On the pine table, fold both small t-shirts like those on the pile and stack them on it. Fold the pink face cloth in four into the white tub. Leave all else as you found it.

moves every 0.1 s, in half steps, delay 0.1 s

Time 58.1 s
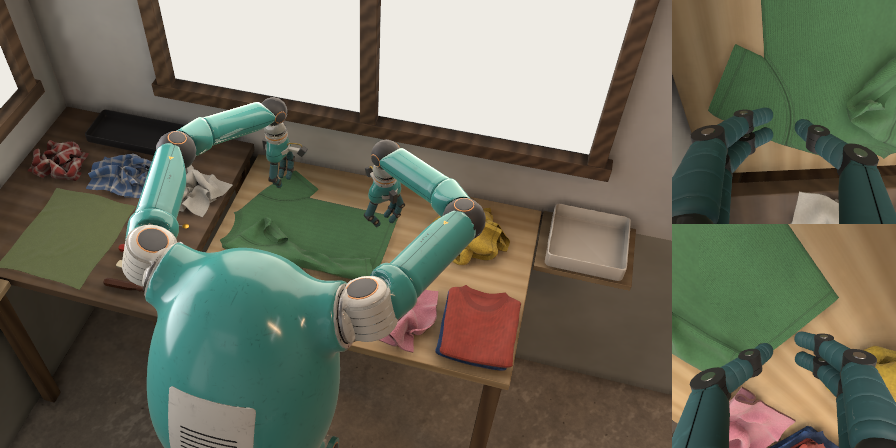C548 R527886606500600500584500554021t500480646i512519647m488519647e566817543 L458887646501600496469497405021t500520645i512481646m488481647e403814598

R500502500500504500500 L502496508506466502500
R498502500500504500500 L502496508504468502500
L502498506502480502500
L502500502
hold
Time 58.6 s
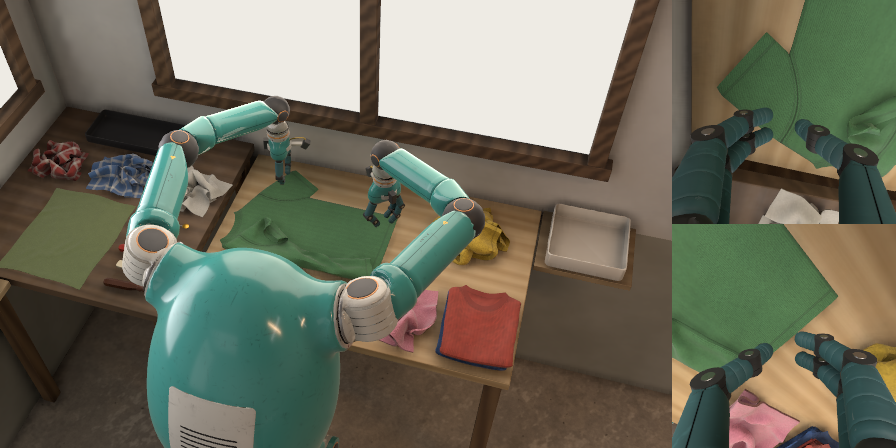C548 R527887606500600500586500551022t500480646i512519647m488519647e566817543 L458887648500600500494500400021t500520645i512481646m488481647e404814598

hold
L500500500502516502500
R500502500500502500500 L500500500502530504500
R500504502 L502502500502536504500
R500504502 L502502500504538504500
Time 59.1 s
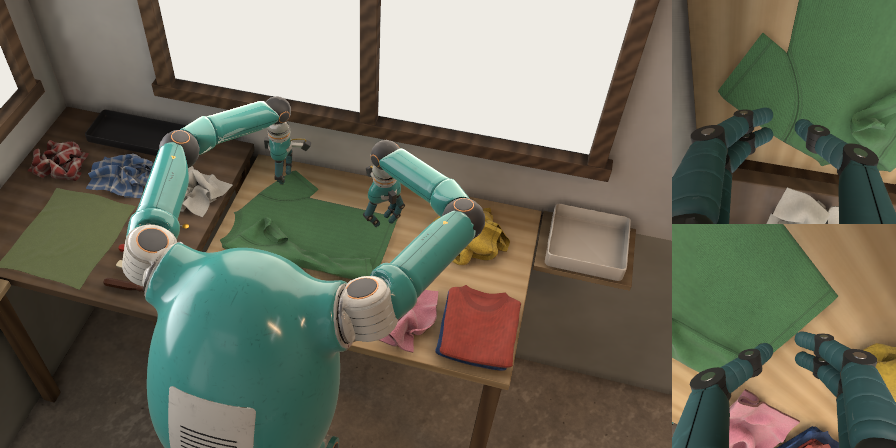C548 R527887606500600500586500551022t500480646i512519647m488519647e566817543 L458887648499600501483500401021t500520645i512481646m488481647e404814598

R500504502 L500502500504538504500e500492500
R500504502500502500500 L500502500502536504500
R500504500 L502502500502536504500
R500506500 L500506500502536504500
R500506502 L500504500502538504500
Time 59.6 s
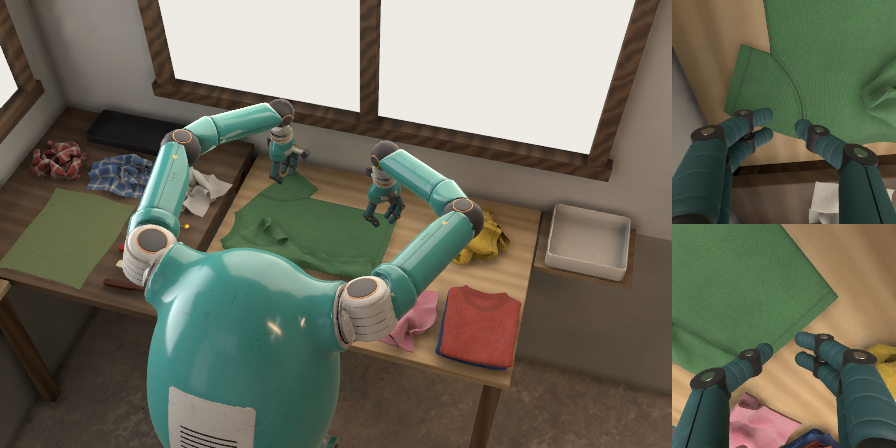C548 R527888606500600500587500550022t500480646i512519647m488519647e565818544 L459887648496600504451502413021t500520645i512481646m488481647e405813598

L500504500502538504500
R500504502500502500500 L502502500504536504500
R500506502 L502504500504536504500
R500506502 L502504502502536504500
R500506502 L502504500502536502500e498494502
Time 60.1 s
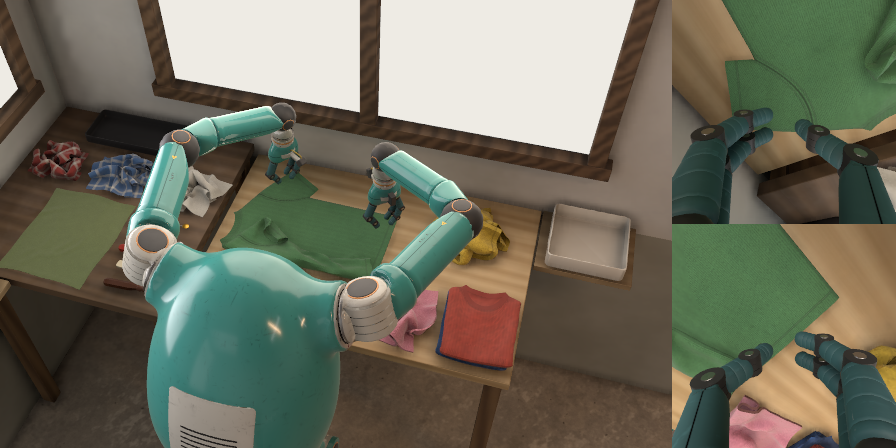C548 R527889607500600500587500549022t500480646i512519647m488519647e565819544 L459888648494599509424501435021t500520645i512481646m488481647e404814598

R500506502500502500500 L502502500504536502500
R500506502 L500502500504536504500
R500504502 L500504500502538504500
R500506502 L500504500502538504500
R500506502 L500504500502536504500
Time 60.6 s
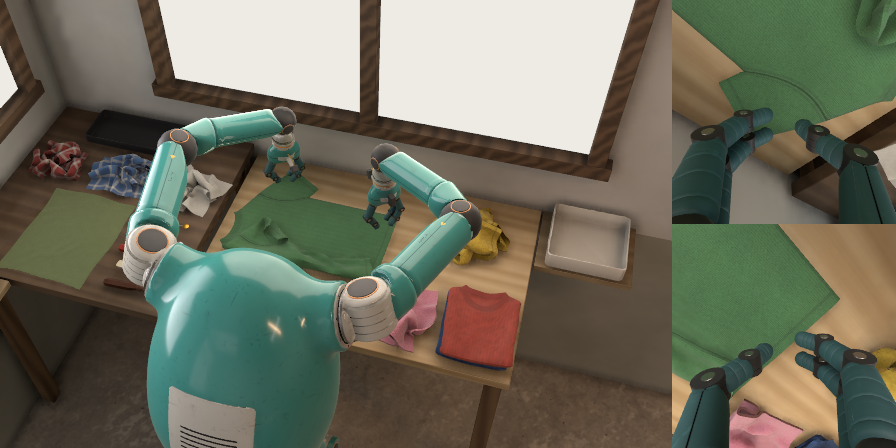C548 R527891607500600500588500548022t500480646i512519647m488519647e565820544 L459889648495599513406500465021t500520645i512481646m488481647e403813598

R500506502500502500500 L500502502502536504500
L502502502504536504500
R500504502 L502502500504536504500
R500504502 L500504500502536504500
R500504500500502500500 L500502500502538504500e494494500
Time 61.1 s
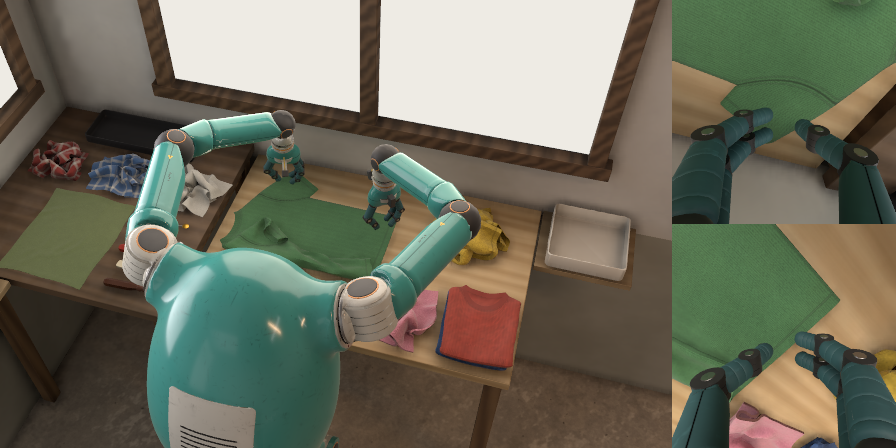C548 R527892608500600500588500547022t500480646i512519647m488519647e564820545 L460890649497598517400497498021t500520645i512481646m488481647e401813598

R500504500 L500502500502538504500
L500500500504534504500
L500504500502520502500
L500500500
hold
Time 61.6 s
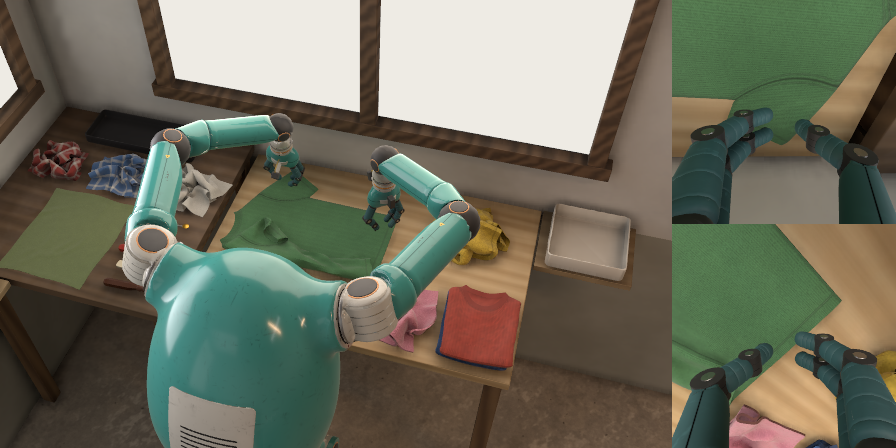C548 R527893608500600500588500547022t500480646i512519647m488519647e564821545 L460890649499598520404493528021t500520645i512481646m488481647e399813598

L500500500500500500500
hold
B501500500
B510500500
B523500500
B534500500
B533500500
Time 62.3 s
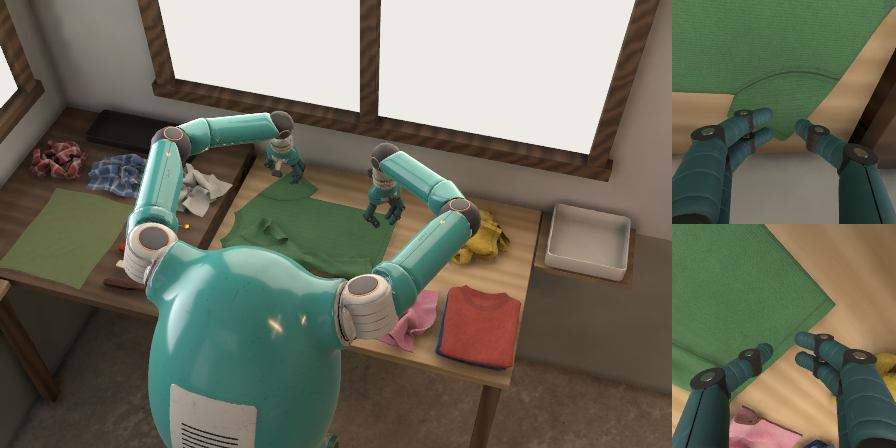C548 R528892613500600500589500547022t500480646i512519647m488519647e566821552 L461890654499598521404493528021t500520645i512481646m488481647e401813606

B521500500
hold
hold
hold
hold
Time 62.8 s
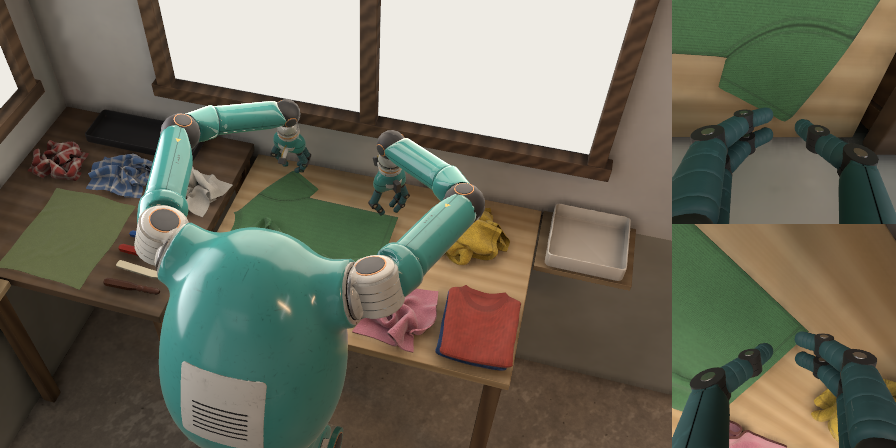C548 R531893621500600500589500547022t500480646i512519647m488519647e568821558 L464890662499598520404493528021t500520645i512481646m488481647e403813611

hold
L500500500
hold
hold
hold
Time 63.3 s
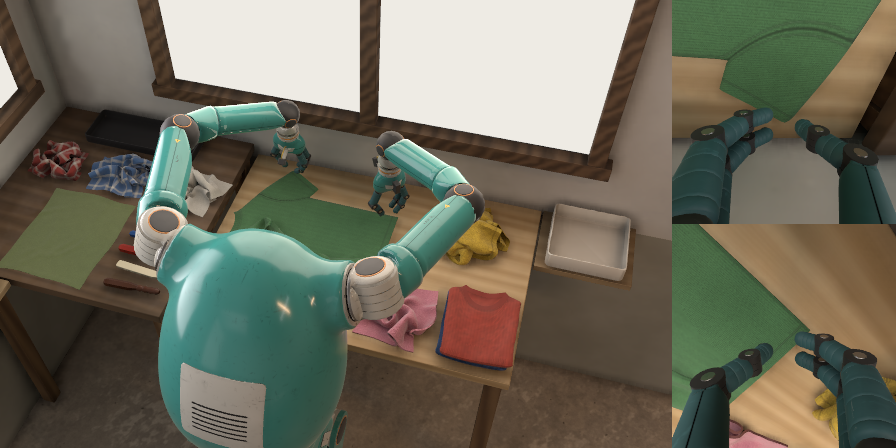C548 R531893621500600500589500547022t500480646i512519647m488519647e568821557 L464890661499598520404493528021t500520645i512481646m488481647e403813611

R502508502 L502510506498502494500
R502514502 L502518510496502490500
R504522502 L502528514496502488500
R504524504 L506532516496502486500
R504526504 L506532516496502486500
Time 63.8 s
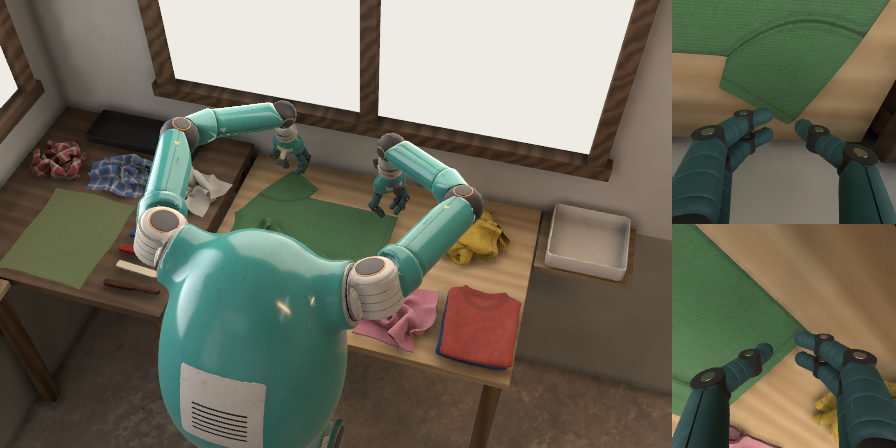C548 R531896621500600500589500546022t500480646i512519647m488519647e567823558 L464895664506598518405501530021t500520645i512481646m488481647e402818611

R504524504 L504528514496502488500
R502520502 L502524510498502492500
R500516502 L502520506
R500514502 L502516502
R502514500 L502514502
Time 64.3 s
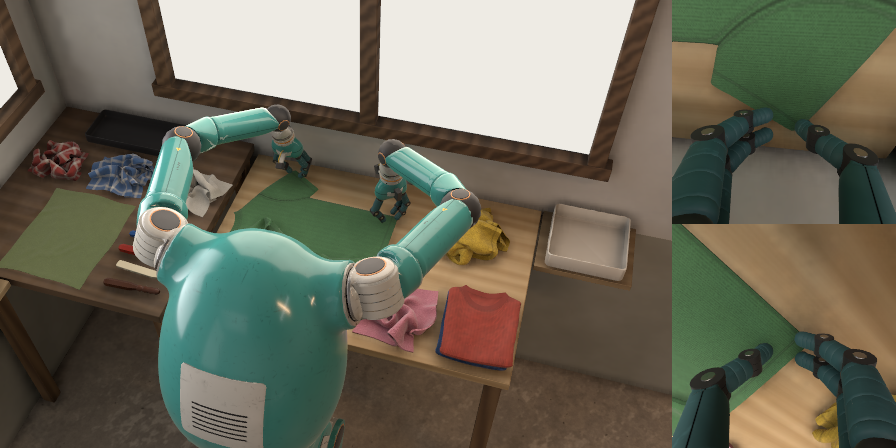C548 R532901622500600500588500547022t500480646i512519647m488519647e566826558 L466901666514598515405509531021t500520645i512481646m488481647e403823611

R500512500 L500512502
R500510500 L500510502
hold
hold
R498508498 L500506500m500501500
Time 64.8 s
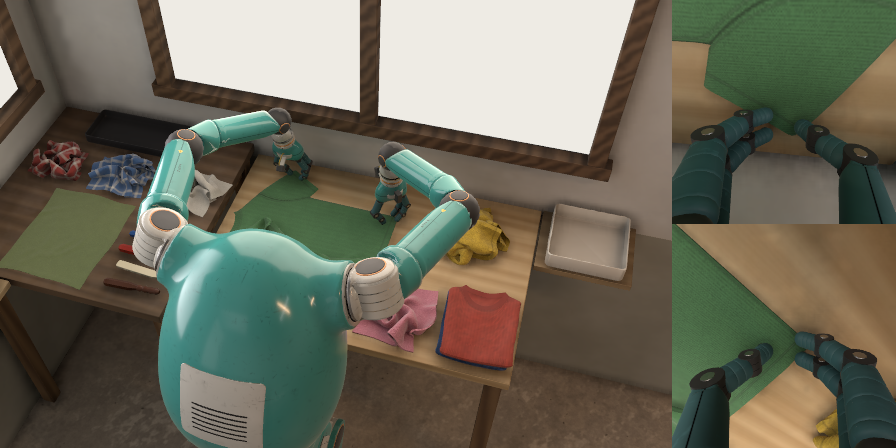C548 R532903622500600500589500547021t500480645i512519647m488518646e566827558 L466904667514598515405509531021t500519645i512481646m488481647e404824610

R496508498t500506498i500496499m500497499 Lt500496499i500504499m500505499
R496508498t500513495i500490497m500491497 Lt500488496i500509497m500510497
R496506496t500520491i500485494m500485495 Lt500481492i500515495m500515494
R496504496t500519491i500485494m500485495 Lt500480491i500516494m500516493
R494502498t500513494i500488495m500488496 Li500513495m500512495
R494500498i500492498m500492498 Lt500490496i500510497m500510497
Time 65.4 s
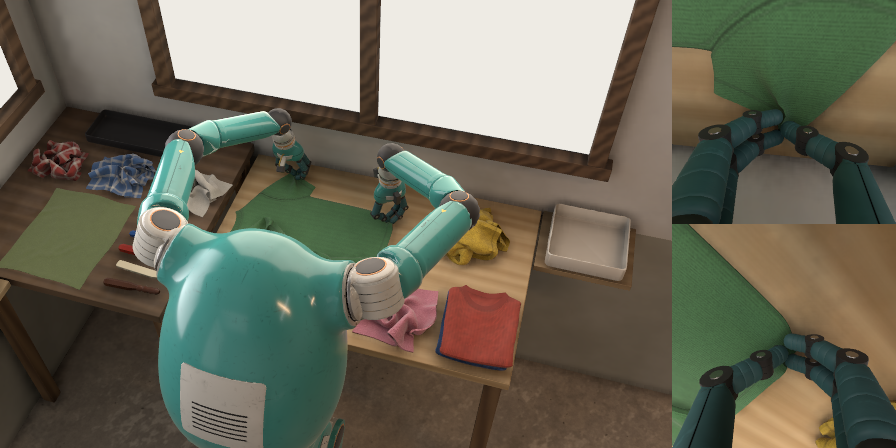C548 R531904621500600500588500547000t500498638i512506642m488506642e566827558 L466904667514598515405509531000t500504639i512492643m488494643e404825610

R496500498t500507498i500492498m500492498
R498500498t500508497 Li500510497
Rt500509497i500491497m500492497 Lt500489495i500511496m500510496
Rt500510495m500491496 Lt500488494m500511495
R498502500t500510495i500490496 Li500512495
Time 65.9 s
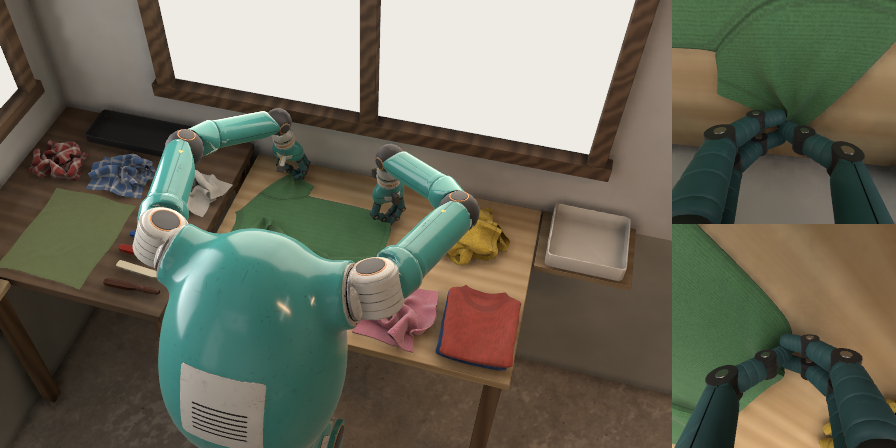C548 R530904621500600500589500547000t500499640i512504643m488504643e566827558 L466904667514598515405509531000t500503641i512494644m488496643e404824610

Rt500510495m500490496 Lt500488494m500511495
Ri500489495 Li500512495
Rt500510495 Lt500490495i500513495
Rt500511494m500489495
Ri500489495 Lt500489494i500513494m500509496
R500502500 Li500513494
R500500500
R500494498 L498494500i500514494
R500488498 L498484496
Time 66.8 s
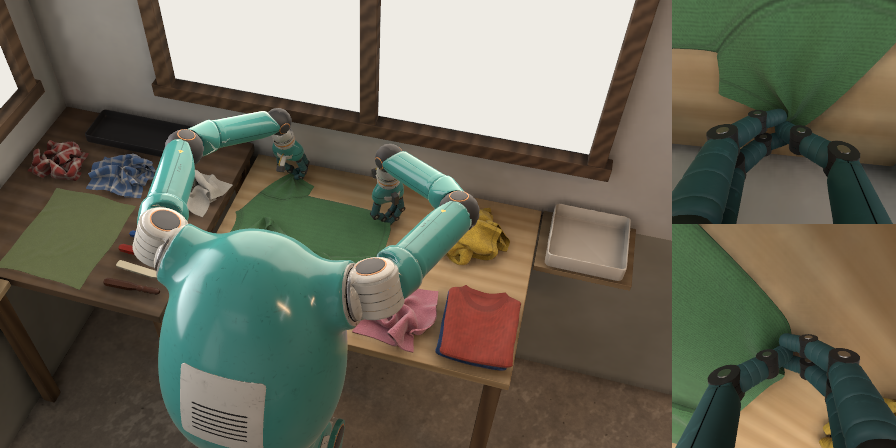C548 R530904621500600500588500547000t500500640i512504644m488504643e566827558 L466904667514598515405509531000t500500640i512494645m488500643e404824610

R500482498m500489495 L498474494t500488494
R500480496 L498470494m500510495
R500480496 L498472494i500513493
R500484498t500512494i500488495 L500476494t500488493i500514493
R500490500t500493505i500502503m500502503 L500488496m500511495
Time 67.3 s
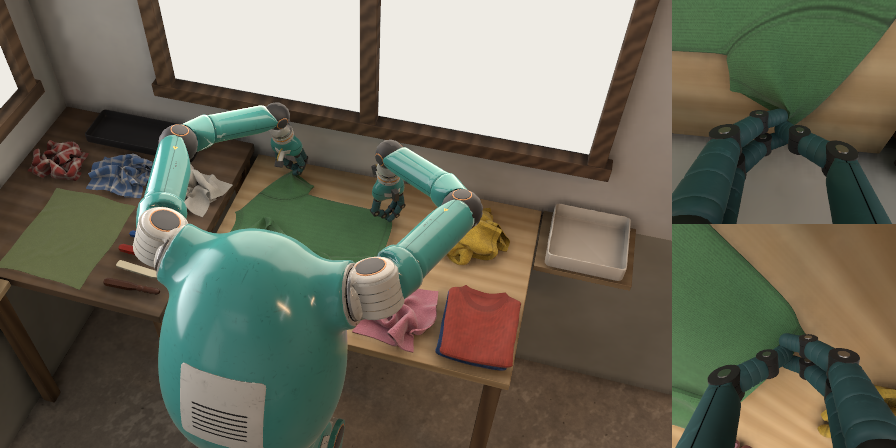C548 R530899620500600500588500547000t500500640i512503644m488503644e567825557 L465897665514598515405509531000t500499641i512495645m488500643e401821611

Rt500495505i500500503m500501503
Rt500497504i500498502m500499502
Rt500502499i500496498m500496498 L500500500t500487493
Rt500508496i500492496m500492496
Rt500502499i500497498m500497498 Li500515492m500511494
Rt500501500i500498499m500498499 Lt500487492m500512494
hold
Rt500501500
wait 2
Rt500501500i500499500m500498500
hold
Rt500500499i500499499
Rt500499500i500499499m500499499
hold
Rt500501500i500498499m500498499
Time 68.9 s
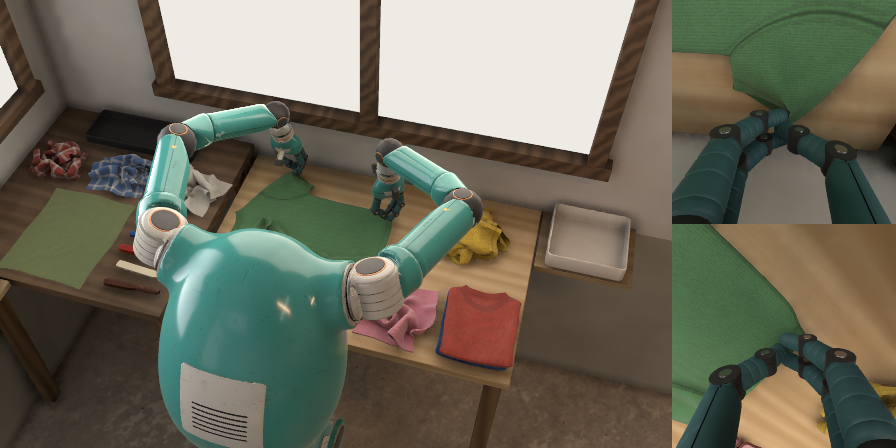C548 R530898620500600500588500547000t500496644i512504646m488504647e567825557 L465896665514598515405509531000t500499641i512495646m488500644e400820611

hold
hold
Rt500499500i500500499m500499499
Rt500496501i500503500m500503500
Rt500493501i500506500m500506500
Rt500493501
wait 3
Rt500497500i500503500m500503500
hold
R500500502
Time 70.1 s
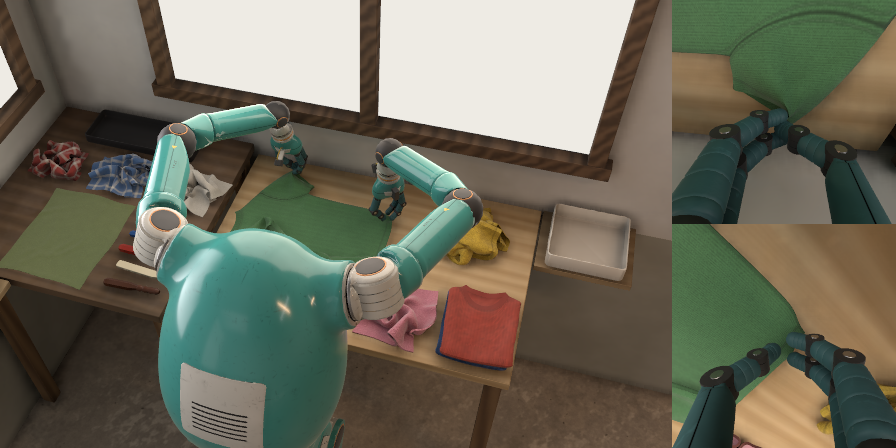C548 R530898620500600500588500547007t500488645i512511646m488511647e567825557 L465896665514598515405509531000t500499641i512495646m488500644e400820611

hold
Rt500497500i500503500m500503500
hold
Rt500498500
hold
Rt500498500i500503500m500503500
R500498502
Rt500498500i500502500m500502500
hold
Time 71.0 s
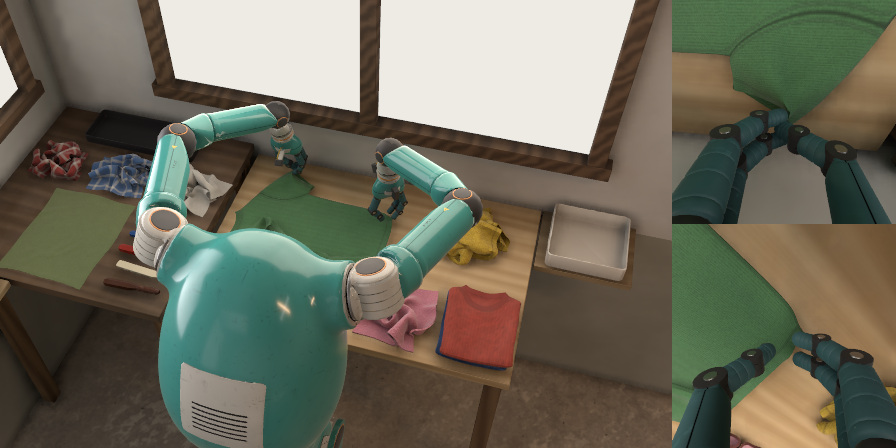C548 R530898620500600500589500547017t500482645i512517646m488517647e567824558 L465896665514598515405509531000t500499641i512495646m488500644e400820611

Rt500497500i500503500m500503500
hold
Ri500502500m500502500
R500500502
Rt500497500i500503500m500503500
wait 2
Ri500501500m500501500
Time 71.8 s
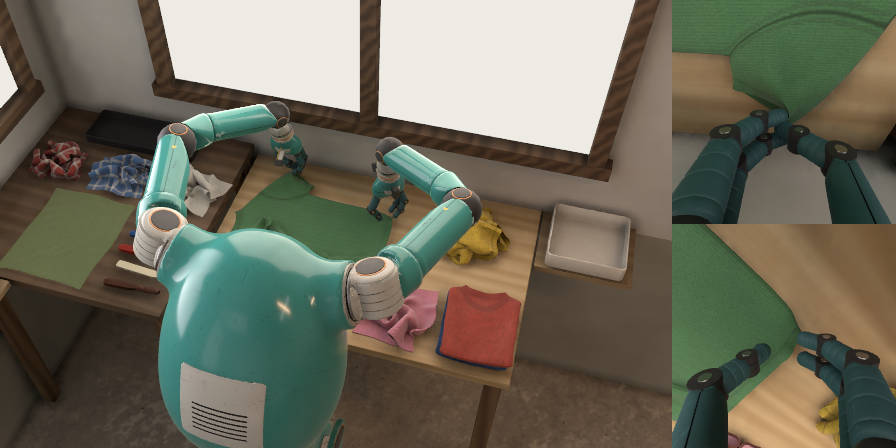C548 R530898621500600500588500547028t500477645i512522647m488522647e567824558 L465896665514598515405509531000t500499641i512495646m488500644e400820611

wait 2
R498504500
R496508500
R494514498
R494518498
R492518500
R492518500e494502504
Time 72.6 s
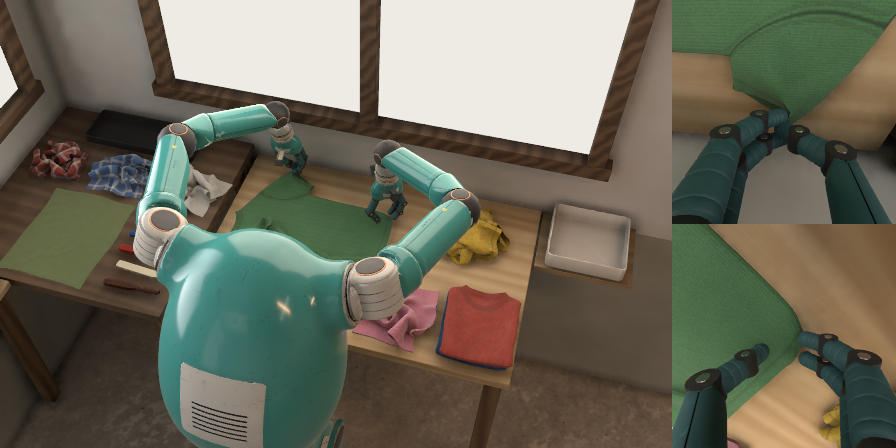C548 R529901621500600500588500547029t500476645i512523647m488523647e566826558 L465896665514598515405509531000t500499641i512495646m488500644e400820611

R494516500
R496512500
hold
hold
hold
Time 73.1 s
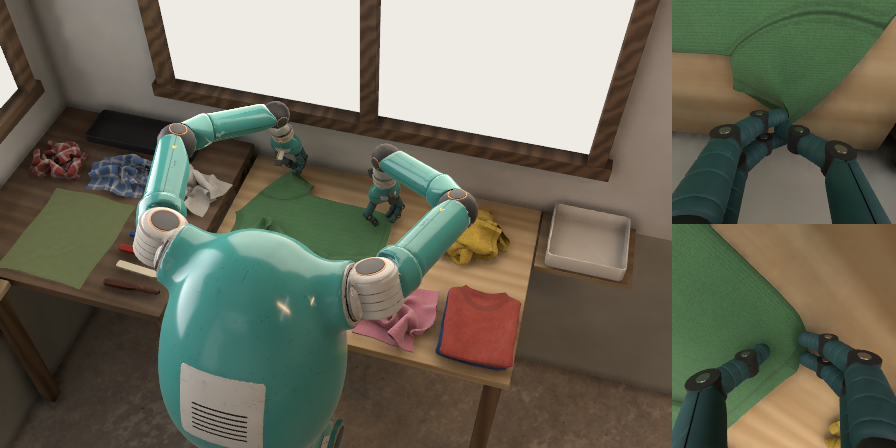C548 R528903621500600500589500546028t500477645i512523646m488523647e565827559 L465896665514598515405509531000t500499641i512495646m488500644e400820611

R498506498
Rt500501501i500497501m500498500
R498508498t500504499i500496499m500496499
R496508498t500510497i500492498m500491498
R496508498t500518493i500486495m500485495
R498506498t500519492i500485495m500484494
R498504498t500516493i500487496m500486495
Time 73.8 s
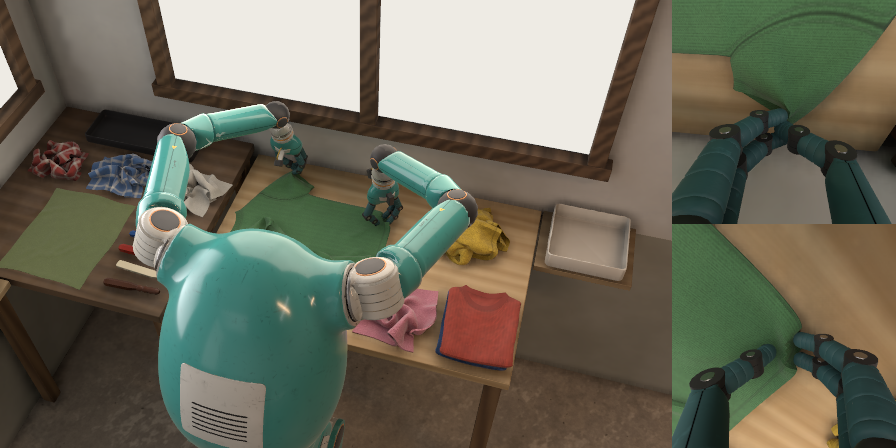C548 R527904620500600500588500547011t500487642i512515644m488515645e565827559 L465896665514598515405509531000t500499641i512495646m488500644e400820611

R498500498t500510496i500491497m500491497
R496500498t500509497i500491498m500491498
R496500498t500510496i500491497m500491497
Ri500490497m500490497
R498502498t500511495i500489496m500489496
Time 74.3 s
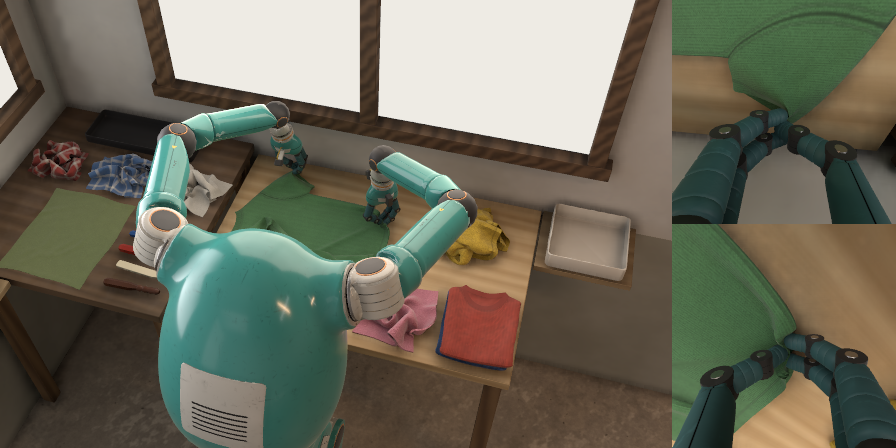C548 R526904620500600500588500547000t500495640i512508643m488507643e565827559 L465896665514598515405509531000t500499641i512495646m488500644e400820611

R498502498t500512495
R498502498t500512494i500488495m500489495
R498502498t500513494m500488495
Ri500487495
hold
Rt500513493m500487494
Rt500514493i500486494m500486494
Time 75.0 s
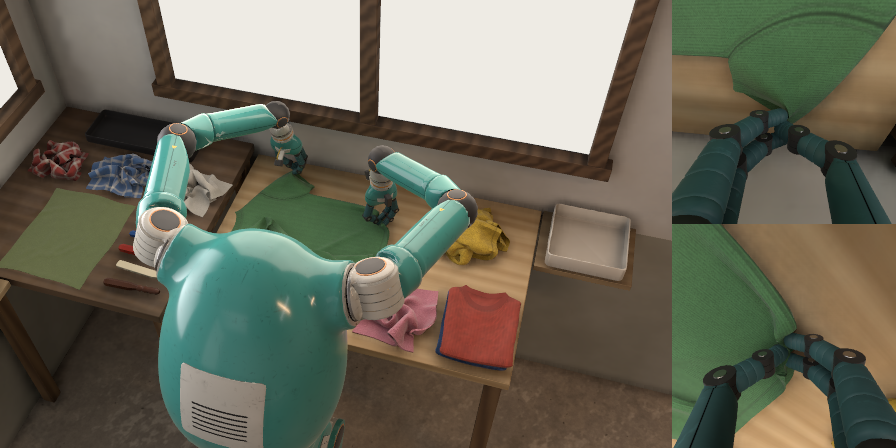C548 R525904620500600500589500546000t500495642i512508645m488507645e565827559 L465896665514598515405509531000t500499641i512495646m488500644e400820611

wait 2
R500498498502492498500 L498490496502500502500e496484500
R502494498506486496500 L496480488504500504500
R502486498510482496500t500515492i500485494m500485493 L496470484506498504500
R502482498510482496500 L494468480506498504500
R502478500508482496500i500485493 L492462478504498506500
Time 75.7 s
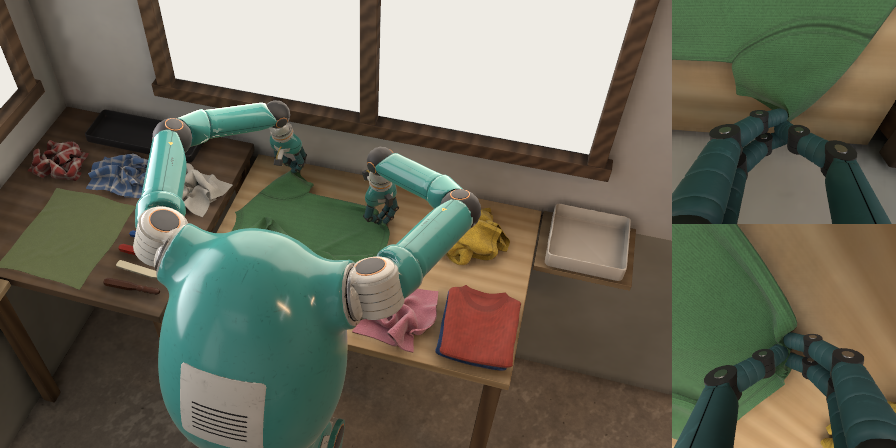C548 R526902619502600505583495555000t500495642i512508645m488507645e566826558 L464892662512598519405505530000t500499641i512495646m488500644e398816611

R502478500508482496500 L492462474504500506500
R502480498508482496500t500516491 L492464474504500504500
R504484496508482496500 L492466472504498504500
R502488496508480494500 L490472466506498502500
R500490494508478492500 L488476460506500500500
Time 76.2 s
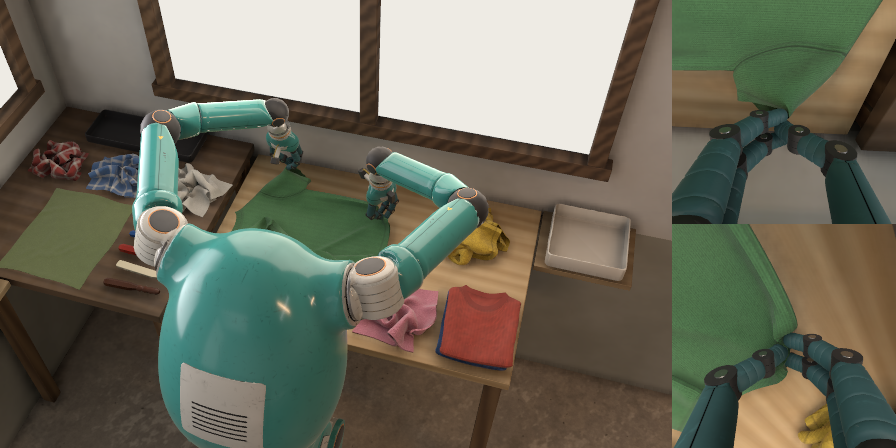C548 R527897619505599514571486569000t500495642i512508645m488507645e570822555 L462881654507597524404500529000t500499641i512495646m488500644e391807610

R498490492510476492500 L486478456506500498500e466474492
R498490490510474492500 L486478452506500498500e466472490
R500492488508476492500 L484480450506500498500
R500492488510476490500 L484480450506500498500
R500496488510474490500 L484486450506500498500
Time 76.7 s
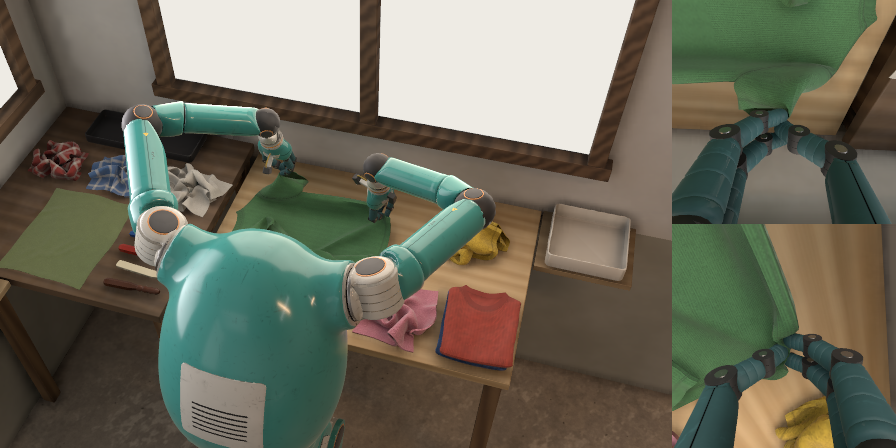C548 R526894617508597523554476581000t500495642i512508645m488507645e573820553 L458876643509595529404500529000t500499641i512495646m488500644e383802608

R500496488508474492500e512488488 L484490450506500498500
R498500488510476492500e512490488 L484498450506500498500
R498502486512476494500e516494484 L484508452508500498500
R498508484512474494500 L482516452508500498500
R498506486514474494500 L484516452508500498500
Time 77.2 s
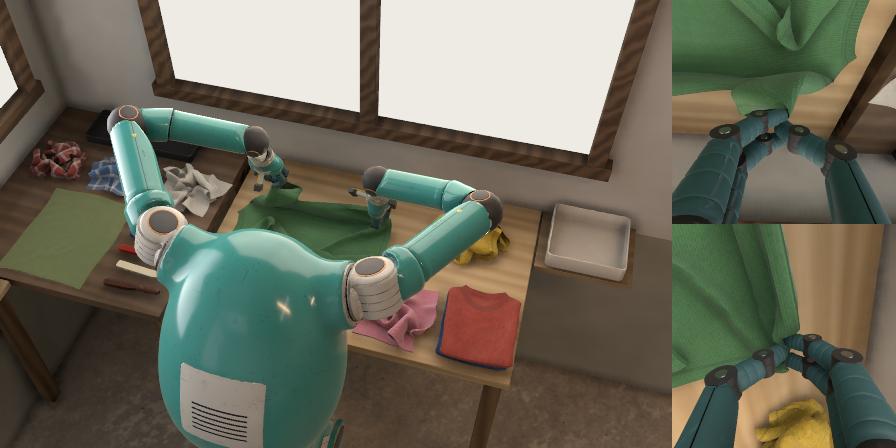C548 R526894614508593535532464588000t500495642i512508645m488507645e577818549 L454875630511593536404500530000t500499641i512495646m488500644e375800605

R498506486514474494500 L484518452508500498500
R498508486514474494500 L484522454508500498500
R498508488512474494500 L486522456508500498500
R500508488512474494500 L488524458508500498500e500514500
R498510488512476496500 L488530462508500498500e504520502
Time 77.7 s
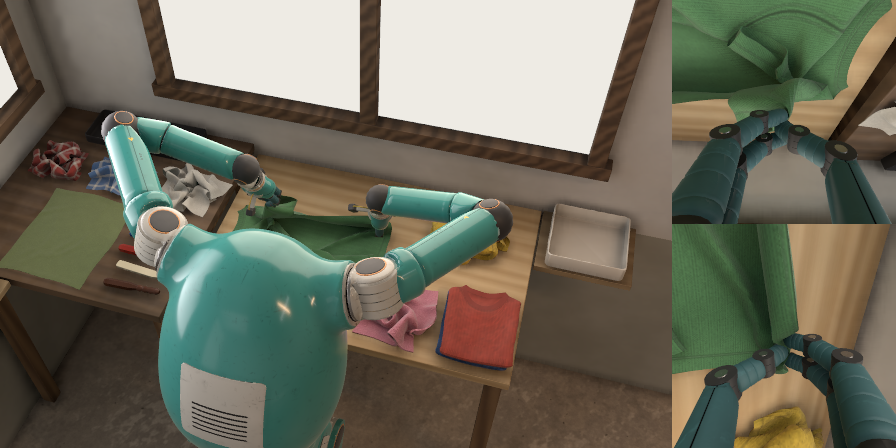C548 R525896610503588548508452587000t500495642i512508645m488507645e581819544 L450880617514589543404500529000t500499641i512495646m488500644e371804604

R500512490510480500500 L490536466506500500500e504526506
R498516490508482502500 L490544468504500500500e506536506
R500510492510480500500 L490544470504500500500e506538504
R500512492510480500500 L490544470504500498500e506542502
R500514492510480502500 L492542472504500498500e506540504
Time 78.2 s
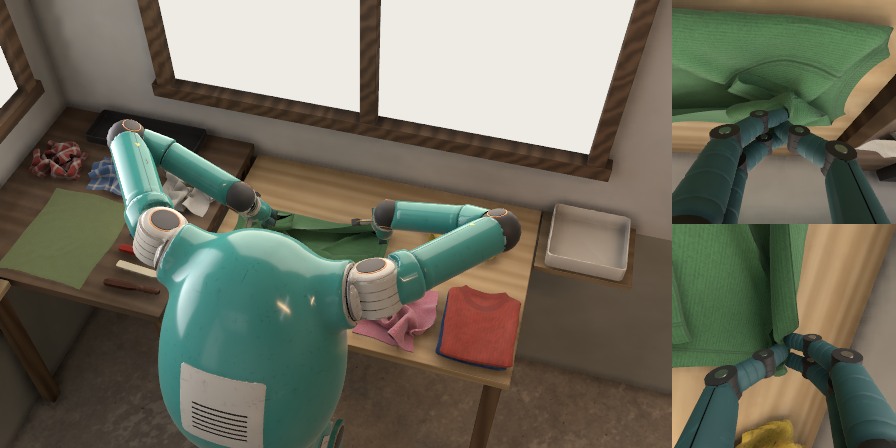C548 R525899608494583556490444582000t500495642i512508645m488507645e585820538 L447890608515587547404500529000t500499641i512495646m488500644e373811605

R500510494510480502500 L492536478506500498500e508536502
R500506494508482502500 L494528482
R500504498506488500500 L496516490502500500500
R500504498502496500500
hold
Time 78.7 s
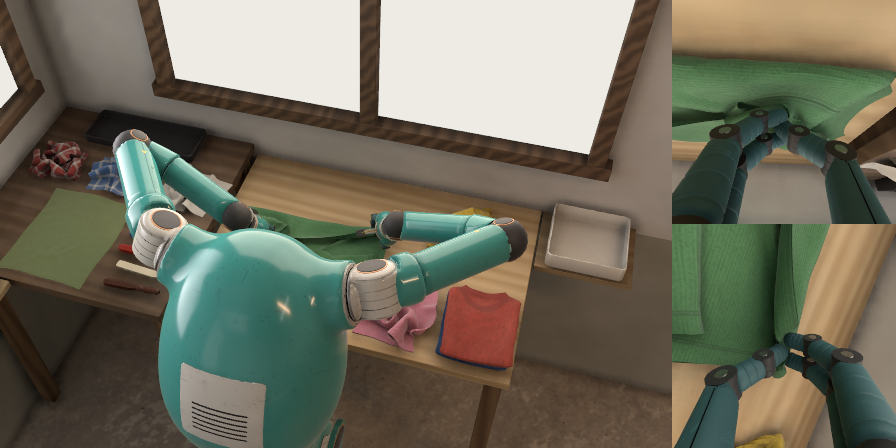C548 R524901607484579560480438576000t500495642i512508645m488507645e588822533 L446898603516585550404500529000t500499641i512495646m488500644e374819605

hold
hold
L504488510498500500500
L506476520494500502500
L508464528494500502500
L510458532494500502500
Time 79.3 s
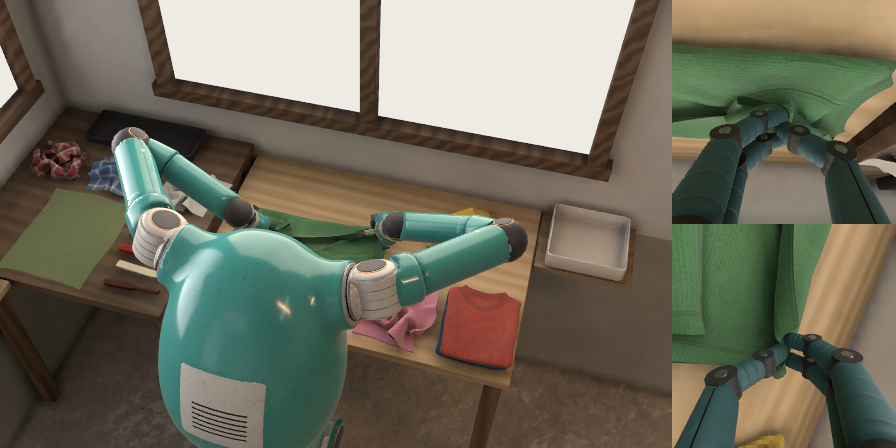C548 R524901606484579560480438576000t500495642i512508645m488507645e588822532 L446895606515586549404500529000t500499641i512495646m488500644e374817605

L512454536492500502500
L512454540492500502500
L512458540494500502500
L512464540494500502500
L514472544492500502500
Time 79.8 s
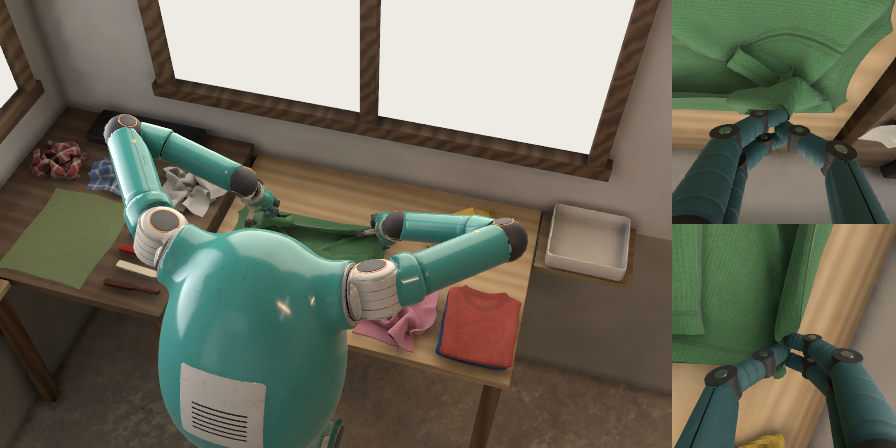C548 R524901606484579560480438576000t500495642i512508645m488507645e588822532 L449884615513589543404500529000t500499641i512495646m488500644e372806604

L516480548492500502500
L518486552492500502500e516484504
L518488554492500502500e520486506
L518490552490500502500
R500500500 L516496550490500502500
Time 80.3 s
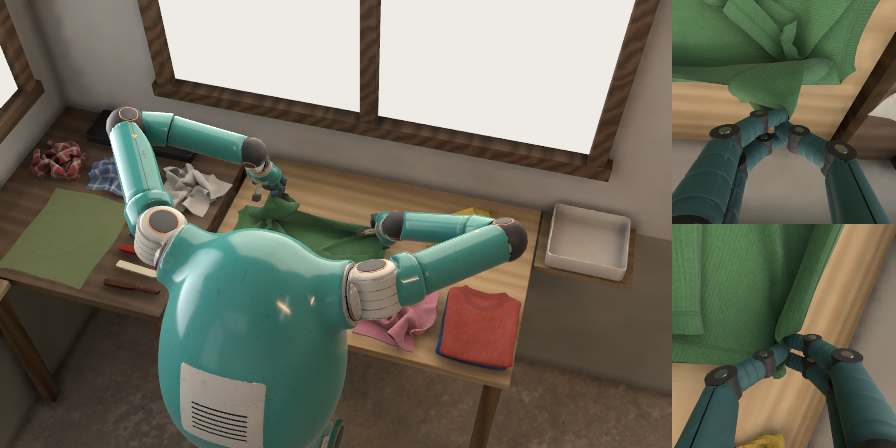C548 R524901606484579560480438576000t500495642i512508645m488507645e588822532 L454878629511592537404500529000t500499641i512495646m488500644e375801605

L516502552494500502500
L516516550494500502500
L516526548494500502500
L514530546496500502500
L512530540496500502500
